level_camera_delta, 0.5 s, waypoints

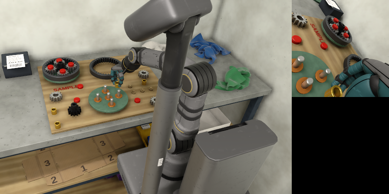R -55 709 947, 0 100 0, -67 0 75, 15, tips 12 25 105, 21 52 106, 6 52 105. Base. Camera 814, 6 63 77, 100 -10 0

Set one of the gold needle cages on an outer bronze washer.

R508505499499501500485t503515495i498490497m500495498 B500500500
